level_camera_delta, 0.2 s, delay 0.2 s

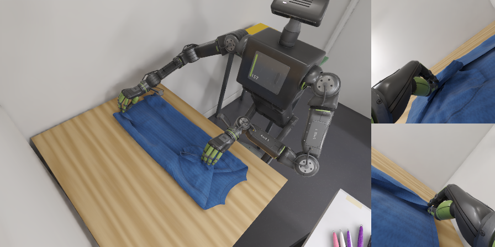R -262 840 847, -46 77 -44, -56 -63 -53, 0, tips 15 40 125, 22 53 127, 3 53 125, -13 51 122, -29 54 110. L 137 822 554, -46 79 -42, 59 62 52, 0, tips 14 -43 124, 23 -52 126, 4 -52 124, -13 -52 123, -28 -54 110. Base. Camera 875, 5 74 68, 100 -6 0

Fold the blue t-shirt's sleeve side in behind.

R506498505500499498539t500480499i499520499m500520501r500521499l501521499 L506498505501500499540t501522501i498479499m500479501r501479499l501479499 B500500500
